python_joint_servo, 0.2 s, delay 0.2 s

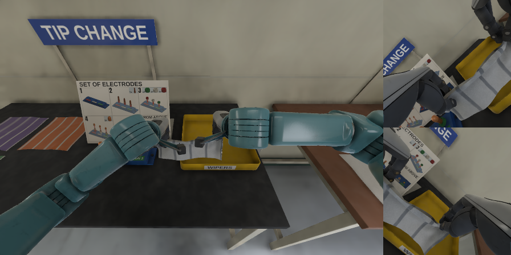R joints 89 33 -82 129 37 -99 89, 476 -86 198, 20 0 -98, 98 0 20, 0, tips 15 41 123, 22 50 126, 6 50 124. L joints 52 20 -49 129 10 -110 55, 476 91 174, 20 0 -98, -98 0 -20, 0, tips 15 -31 124, 22 -45 124, 4 -46 124. Torso joints 296. Base. Head 0 43. Camera 155 0 537, 73 0 -68, 0 -100 0
right.servo_j([1.546, 0.570, -1.433, 2.255, 0.644, -1.728, 1.545])
right.gripper.move(0.000)
right.move_thumb(0.015, 0.041, 0.123)
right.move_index(0.022, 0.050, 0.126)
right.move_middle(0.006, 0.050, 0.124)
left.servo_j([0.900, 0.357, -0.858, 2.258, 0.180, -1.927, 0.965])
left.gripper.move(0.000)
left.move_thumb(0.015, -0.031, 0.124)
left.move_index(0.022, -0.045, 0.124)
left.move_middle(0.004, -0.046, 0.124)
torso.move(0.296)
base.move(0.000, 0.000, 0.000)
head.move(-0.002, 0.751)

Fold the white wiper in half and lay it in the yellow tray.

right.servo_j([1.546, 0.567, -1.434, 2.254, 0.644, -1.730, 1.546])
right.move_thumb(0.021, 0.079, 0.101)
right.move_index(0.018, 0.022, 0.109)
right.move_middle(0.005, 0.038, 0.117)
left.servo_j([0.899, 0.359, -0.856, 2.259, 0.181, -1.925, 0.965])
left.move_thumb(0.016, -0.043, 0.120)
left.move_index(0.020, -0.038, 0.121)
left.move_middle(0.004, -0.044, 0.123)
base.move(0.017, -0.079, 0.004)
